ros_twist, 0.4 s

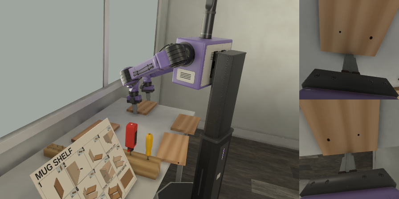R 576 -203 777, -12 -7 -99, 93 35 -14, 0. L 478 57 776, -14 -4 -99, -92 -36 14, 0. Base. Camera -599 1250 1458, 59 -73 -34, -76 -64 7

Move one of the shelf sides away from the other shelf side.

right_twist: {linear: {x: 0.011, y: -0.031, z: 0.045}, angular: {x: 0.00, y: 0.00, z: 0.00}}
right_gripper: {position: 0.000}
left_twist: {linear: {x: -0.011, y: 0.031, z: 0.044}, angular: {x: 0.00, y: 0.00, z: 0.00}}
left_gripper: {position: 0.000}
cmd_vel: {linear: {x: 0.000, y: 0.000}, angular: {z: 0.000}}
